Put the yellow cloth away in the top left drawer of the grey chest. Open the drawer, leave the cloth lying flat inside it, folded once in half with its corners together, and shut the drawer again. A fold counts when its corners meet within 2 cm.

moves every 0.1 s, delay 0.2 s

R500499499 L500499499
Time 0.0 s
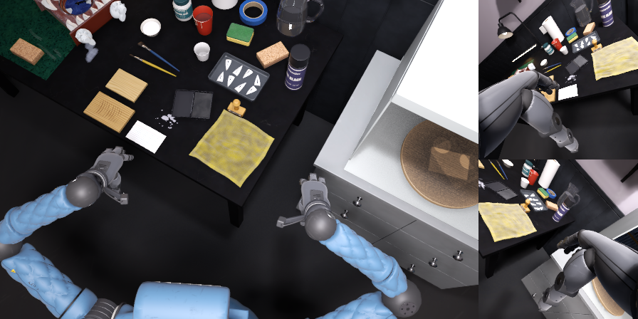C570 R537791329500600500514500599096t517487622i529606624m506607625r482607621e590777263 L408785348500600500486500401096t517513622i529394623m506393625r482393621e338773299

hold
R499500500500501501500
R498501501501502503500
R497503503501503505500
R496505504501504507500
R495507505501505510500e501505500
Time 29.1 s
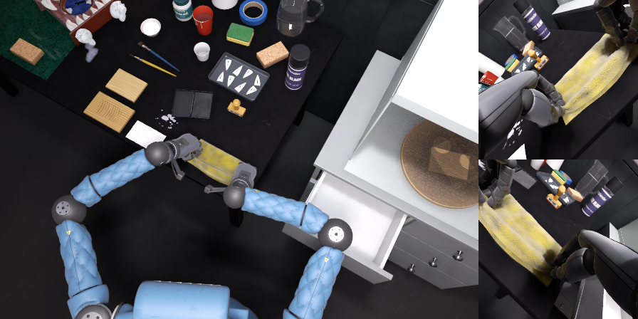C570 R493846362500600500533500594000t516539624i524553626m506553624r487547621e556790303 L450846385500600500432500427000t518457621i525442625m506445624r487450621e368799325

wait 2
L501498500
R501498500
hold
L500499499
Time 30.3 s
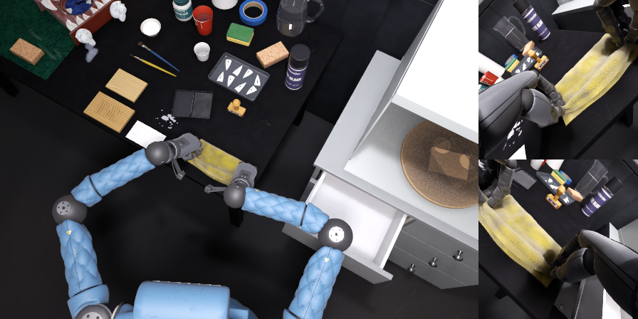C570 R493846362500600500533500594000t516539624i524554626m506555624r487553622e556790303 L451846385500600500432500427000t518457621i525441625m506444624r487447621e368799325

Rt501466500i502525499m500520500r498520498 Lt499523503i501487501m500486501r499488500
Rt500482499i501515498m500512499r499510498 Lt499512501i501493500m500494500
Rt500495499i501506498 Lt500503500i500498500m500498500r500498500
hold
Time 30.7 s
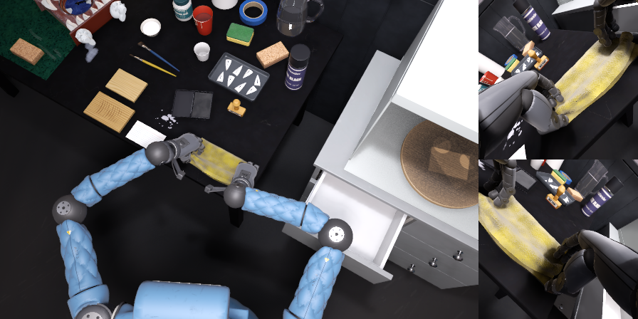C570 R493846362500600500533500594055t517510624i527581626m506581625r484582621e556790303 L451846385500600500432500427031t517477624i526429625m506429625r485430621e368799325

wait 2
R500499498i500500501
L500498498
R500499497 L499498497
R499498497 L499498497
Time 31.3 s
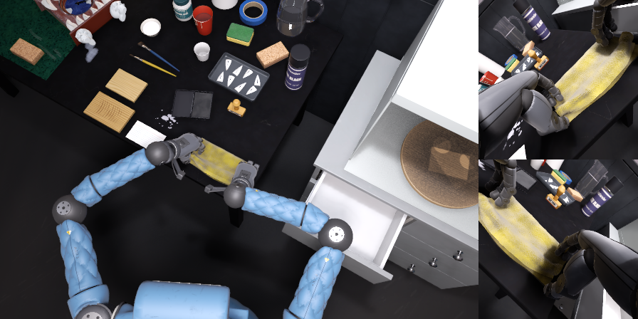C570 R493846362500600500533500594061t517508623i527585624m506585624r484585621e556790303 L451846385500600500432500427033t517478623i526429625m506428625r485429621e368799325

R498498497 L499499496
R498499496e499497500 L498499496
R498499496e499498500 L498499496
R498498496 L499498496
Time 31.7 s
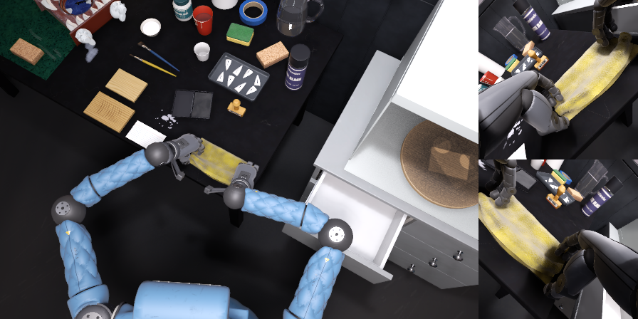C570 R492846361500600500533500594061t517508623i527585625m506585624r484585621e556790303 L450846384500600500432500427033t517478623i526429625m506428625r485429621e367799325

R499494497 L499494497
R499487497 L499487498
R499481498500497500500 L499477499
R499480499500492500500 L497470501e503486500
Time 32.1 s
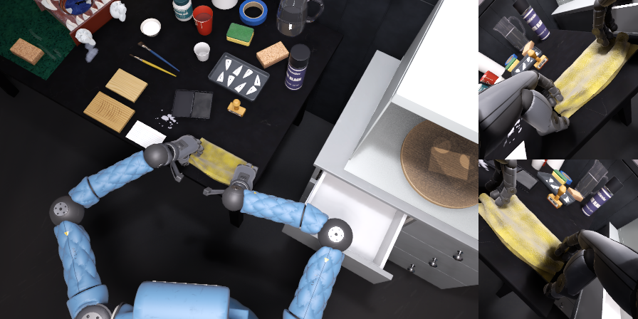C570 R492845360500600500533500594060t517508623i527585625m506585624r484585621e555789303 L449845383500600500432500427033t517478623i526429625m506428625r485429621e366799325

R500483501500487500500 L491470505
R500491502500484500500 L482474510
R500497504500482501500 L474479514
R500499504500482501500 L470482516
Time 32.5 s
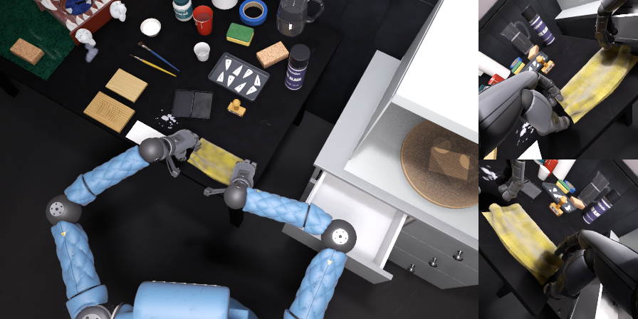C570 R491838360501600500522500598060t517508623i527585625m506585624r484585621e557786301 L447834385500600500432500427033t517478623i526429625m506429625r485429621e366794324

R500499504500482500500e509504496 L470484516
R500498503500482500500e508503496 L470485516
R501498504500482500500 L473486515
R501498504501482500500 L480487511
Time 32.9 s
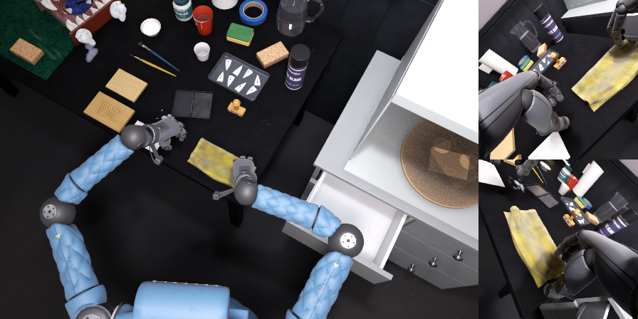C570 R491838362500600500495500600060t517508623i527585625m506585624r484585621e562788299 L435826392500600500432500427033t517478623i526429625m506429625r485429621e362792322

R500499503501482500500 L488493506
R500499503500482500500 L495496502
R500499504500482500500
R500499504500482500500
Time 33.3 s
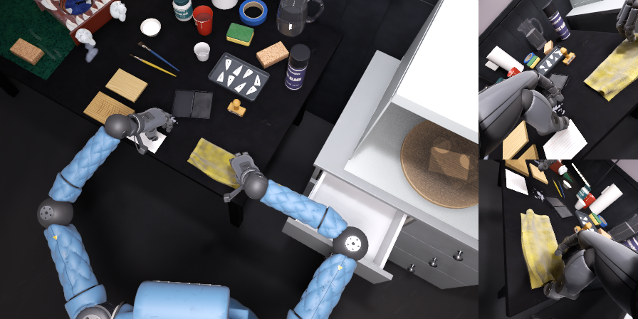C570 R491837364500600500467500595060t517508623i527585625m506585624r484585621e565790297 L426822397500600500432500427033t517478623i526429625m506429625r485429621e361791322

R501499503500482500500
R501498503500482501500e498506502
R500498504500482500500
R500499504501481500500
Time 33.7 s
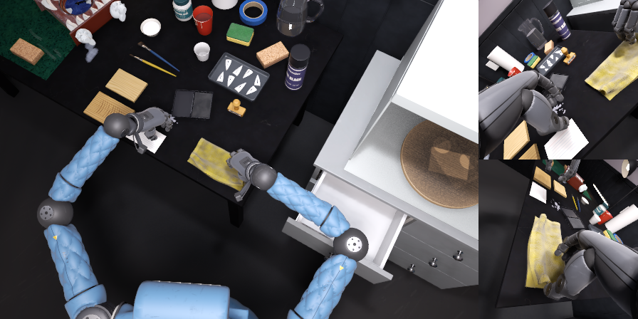C570 R491837366500600500443500582060t517508623i527585625m506585624r484585621e566793297 L426822398500600500432500427033t517478623i526429625m506429625r485429621e361791322

R500500503500482500500
R501499503500484500500
R500498502501488500500
hold
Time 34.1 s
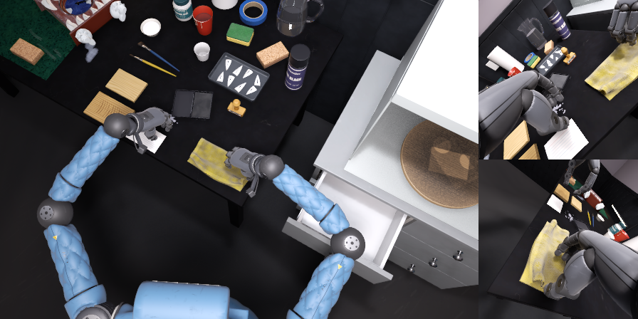C570 R491838368500600500422500563060t517508623i527585625m506585624r484585621e564796299 L426822398500600500432500427033t517478623i526429625m506429625r485429621e361791322

R500499499500499500500
hold
hold
R500503499t500506500i500496500m500495500r500495500
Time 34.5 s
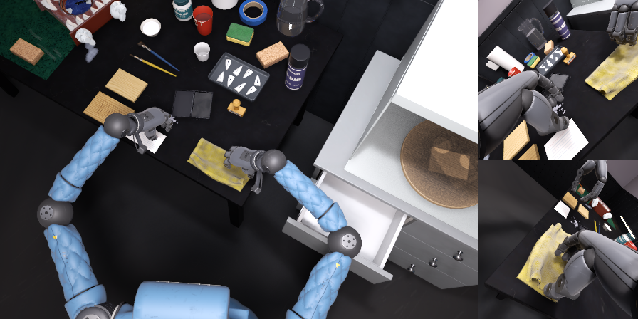C570 R491837369500600500416500554060t517508623i527585625m506585624r484585621e563797300 L426822398500600500432500427033t517478623i526429625m506429625r485429621e361791322

R500508500
R501514501t500505500i500496500m500495500r500495500
R501516501t500504500i500495500m500495500r500495500
R501517500t500504500i500495500m500495500r500495500
